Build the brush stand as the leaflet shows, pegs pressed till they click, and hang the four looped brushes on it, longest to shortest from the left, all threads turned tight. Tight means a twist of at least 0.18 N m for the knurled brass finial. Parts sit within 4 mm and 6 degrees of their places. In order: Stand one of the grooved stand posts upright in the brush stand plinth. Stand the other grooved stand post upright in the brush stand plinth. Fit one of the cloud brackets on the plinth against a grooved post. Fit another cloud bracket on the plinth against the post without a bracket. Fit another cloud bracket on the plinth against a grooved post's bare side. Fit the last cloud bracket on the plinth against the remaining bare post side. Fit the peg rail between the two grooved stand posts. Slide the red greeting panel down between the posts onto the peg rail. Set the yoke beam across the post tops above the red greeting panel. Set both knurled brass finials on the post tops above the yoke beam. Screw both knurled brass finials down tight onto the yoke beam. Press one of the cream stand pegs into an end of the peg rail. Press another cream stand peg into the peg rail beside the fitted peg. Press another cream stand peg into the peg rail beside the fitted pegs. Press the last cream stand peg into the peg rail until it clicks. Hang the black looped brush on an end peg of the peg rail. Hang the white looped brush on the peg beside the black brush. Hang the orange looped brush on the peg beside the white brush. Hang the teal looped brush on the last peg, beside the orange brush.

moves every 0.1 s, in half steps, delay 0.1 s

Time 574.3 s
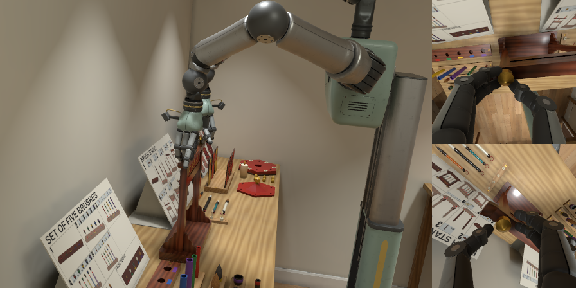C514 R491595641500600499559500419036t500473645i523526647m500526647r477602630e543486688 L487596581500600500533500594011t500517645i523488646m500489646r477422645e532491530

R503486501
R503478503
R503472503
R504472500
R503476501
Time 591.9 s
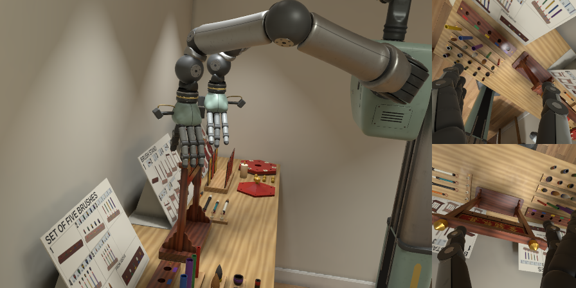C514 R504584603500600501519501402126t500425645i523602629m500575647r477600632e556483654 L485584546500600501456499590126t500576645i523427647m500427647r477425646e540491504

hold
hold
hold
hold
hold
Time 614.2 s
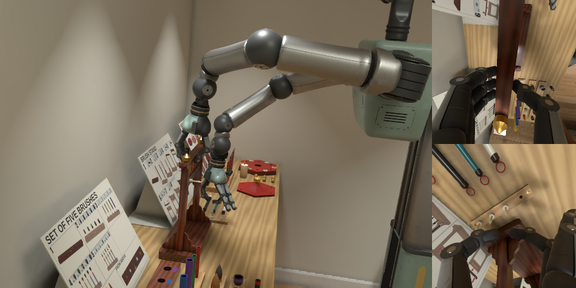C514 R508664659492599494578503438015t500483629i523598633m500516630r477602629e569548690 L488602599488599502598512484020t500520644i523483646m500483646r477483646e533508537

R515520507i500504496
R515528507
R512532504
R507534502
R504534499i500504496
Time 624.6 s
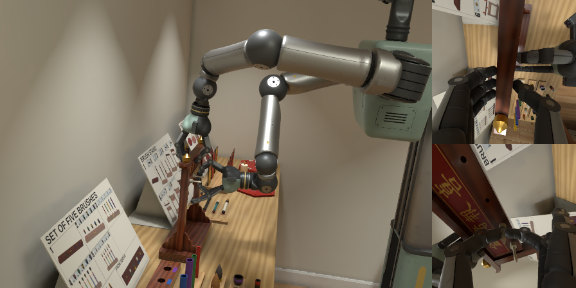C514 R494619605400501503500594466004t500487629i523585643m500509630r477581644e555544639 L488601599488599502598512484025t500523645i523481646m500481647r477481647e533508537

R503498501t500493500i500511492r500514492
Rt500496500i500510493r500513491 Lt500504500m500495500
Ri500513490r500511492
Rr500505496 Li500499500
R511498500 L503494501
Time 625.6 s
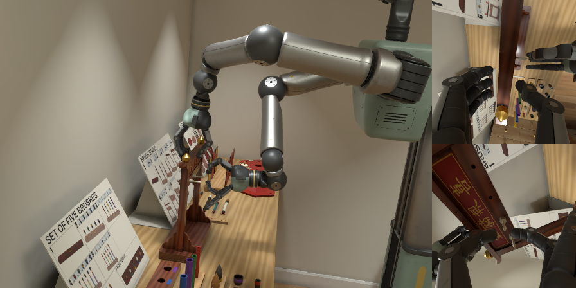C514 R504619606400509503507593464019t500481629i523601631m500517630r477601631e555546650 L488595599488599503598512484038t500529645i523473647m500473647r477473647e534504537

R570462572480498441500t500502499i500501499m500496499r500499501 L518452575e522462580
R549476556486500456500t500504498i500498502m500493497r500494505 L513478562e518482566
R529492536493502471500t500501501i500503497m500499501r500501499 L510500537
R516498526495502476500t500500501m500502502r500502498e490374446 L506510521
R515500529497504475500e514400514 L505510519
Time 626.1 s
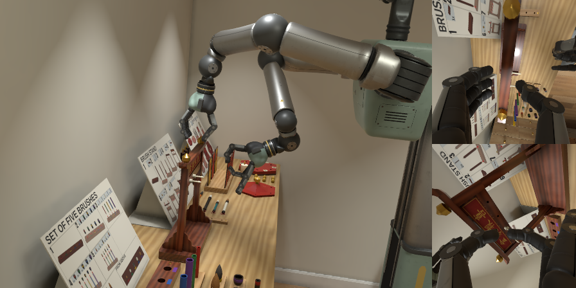C514 R519613622412548497543576452011t500484628i523599633m500512628r477599632e552517665 L491586615488599502598512484038t500529645i523473647m500473647r477473647e537498552

R517496528495502476500i500504496e531440589 L507508525
R516494530492500478500m500501500e542464612 L510508537
R501518549489500466500e551484613 L512518543
R481550567488502451500e567508626 L512526543
R461570572487502449500e565552616 L508520527
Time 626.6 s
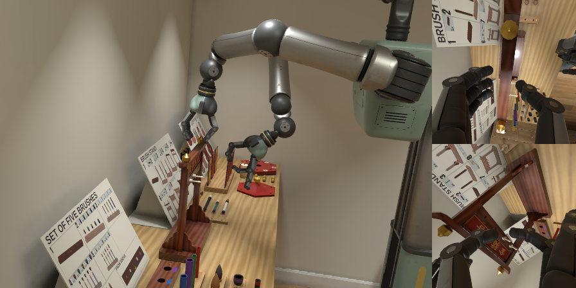C514 R521615631426567497559561447015t500483629i523600632m500516631r477602629e561503684 L492590623488599502598512484038t500529645i523473647m500473647r477473647e540501561

R452582570490504452500e549578580 L503506507501498502500
R447588569494504455500e530592546 L500500494
R446588567494504455500e511590513
R451584563493506460500e494584485
R456582559492506462500e475572456
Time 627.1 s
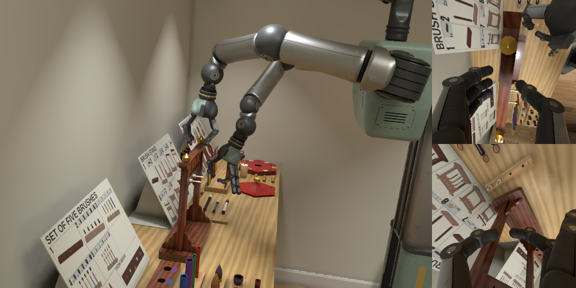C514 R508639651462592492576526441016t500483629i523600632m500516631r477602629e572522702 L492593626488599502598512485038t500529645i523473647m500473647r477473647e541504564

R467580549494504468500e469564441
R478572527497502482500e471558440
R492564512499502492500e482550451
R499552503
R502530499
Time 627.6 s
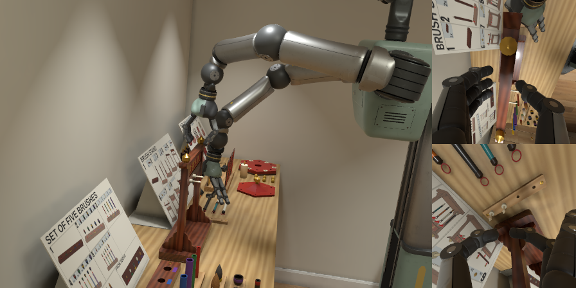C514 R501660662485598488578504438016t500483629i523600632m500516631r477602629e566539690 L492593627488599502598512485038t500529645i523473647m500473647r477473647e541504564

hold
R502500499
hold
hold
hold
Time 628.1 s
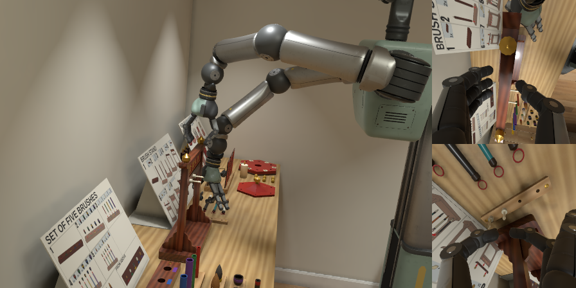C514 R501665662485598489578505438016t500483629i523600632m500516631r477602629e566542688 L492593627488599502598512485038t500529645i523473647m500473647r477473647e541504564

hold
R500496496 L504498494
hold
L502498495
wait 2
R503514497
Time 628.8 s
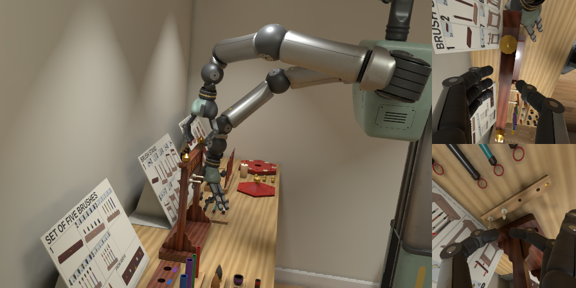C514 R500664661485598489578505438016t500483629i523600632m500516631r477602629e565542688 L492593626488599502598513485038t500529645i523473647m500473647r477473647e541504564

R503532497
R503542497
R502540499
R501540497
R502536499
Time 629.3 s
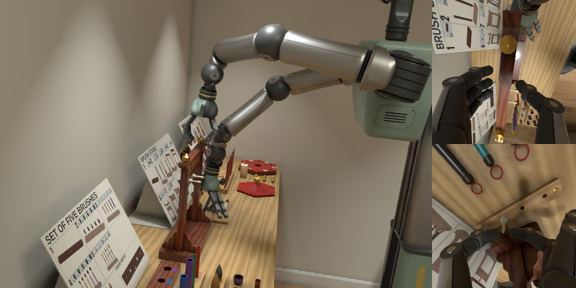C514 R500674661485598489578505438016t500483629i523600632m500516631r477602629e565549683 L492593626488599502598512485038t500529645i523473647m500473647r477473647e541504564

R504522499
hold
hold
Rt500502500i500503497m500498500
Rt500505500m500495500
hold
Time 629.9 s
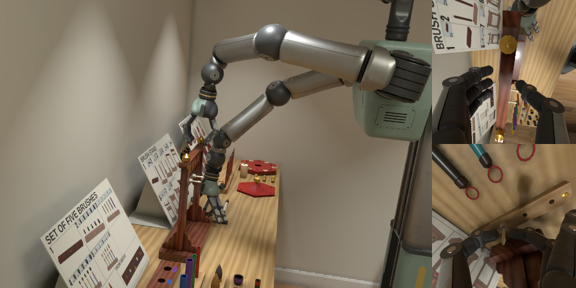C514 R500678661485598489578505438014t500483629i523599632m500515631r477602629e566553680 L492593626488599502598513485038t500529645i523473647m500473647r477473647e541504564

Rt500504500m500495500
Rt500504500m500495500
Rm500495500
Rt500504500m500495500
Rt500500499m500498498
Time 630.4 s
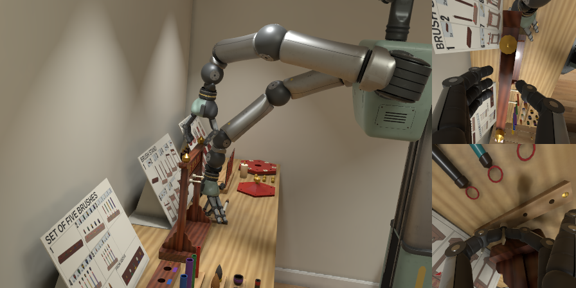C514 R500678661485598489578505438003t500488629i523599632m500509631r477602629e565553680 L492593626488599502598512485038t500529645i523473647m500473647r477473647e541504564

Rt500502498i500502499m500495496r500497503
Rt500504496i500498502m500492494r500494505
Ri500495504m500492495
Rt500505497i500494505m500492496r500494505
Ri500493505r500494505
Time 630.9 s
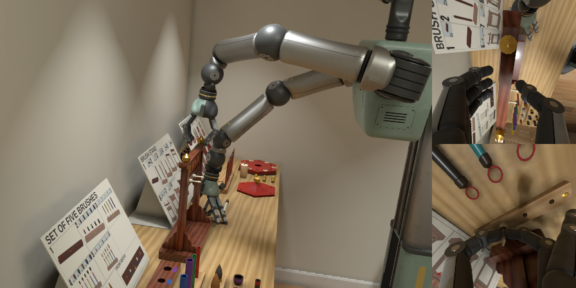C514 R500678661485598489578505438001t500489628i523597634m500507630r477597633e566553680 L492593626488599502598512485038t500529645i523473647m500473647r477473647e541504564

Ri500494504r500493505
Ri500495503r500493505
Ri500494504r500494504
Ri500494504r500493504
hold
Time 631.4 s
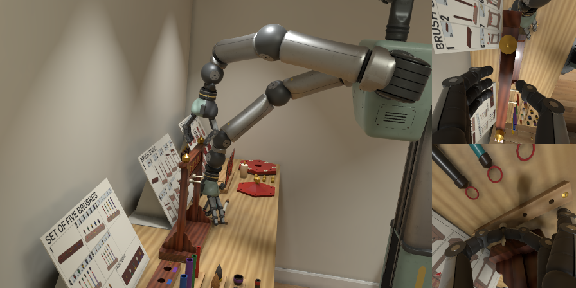C514 R500678661485598489578505438000t500489628i523588640m500507630r477589640e566553680 L492593626488599502598512485038t500529645i523473647m500473647r477473647e541504564

R502496499
Ri500499500r500496502
Ri500501499r500496502
Ri500500499r500496502
Ri500498501r500497501
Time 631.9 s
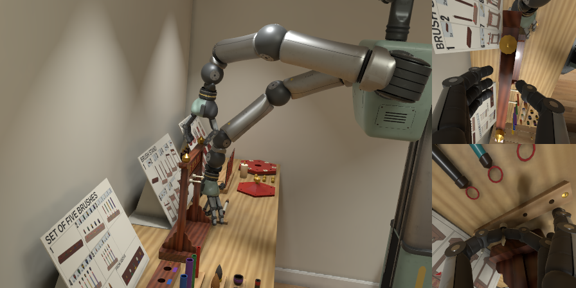C514 R500678661485598489578505438000t500489628i523584642m500507630r477582643e565553680 L492593626488599502598512485038t500529645i523473647m500473647r477473647e541504564

R502494499i500496502r500497501
R502486499i500495502r500497501 L501498497
R502470499 L499498498
R501450497
R511438489502500506500i500498501m500491496r500498501
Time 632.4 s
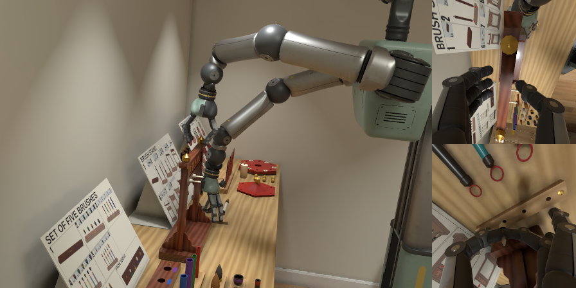C514 R500674662484598489578505438000t500489628i523579644m500507630r477579644e565551682 L491593626488599502598512485038t500529645i523473647m500473647r477473647e541504565

R525430476504498518500t500503499m500494497r500498501e527458571
R541430461505494530500t500502499i500501499m500496498r500501500e547470585
R551436449505492541500i500504498r500504498e563492583
R556446440505492547500t500503499i500505498m500495497
R560450437506494549500i500502499m500494496r500502499
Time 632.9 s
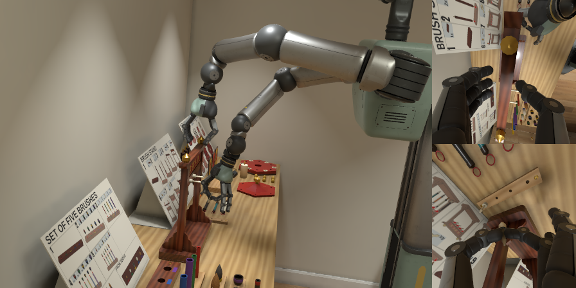C514 R508657653461592491576527442000t500489628i523580644m500507631r477580644e575541701 L492593626488599502598512485038t500529645i523473647m500473647r477473647e541504565

R552454440505494547500t500504498i500499501m500493496r500499501e547522534
R548458441504492545500i500497501m500492495r500497501e550540524
R533462451506494543500t500505497i500497501m500491495e534548506
R519464459507496540500r500498501e515548488
R509466462508498538500i500499501r500499501e498550473
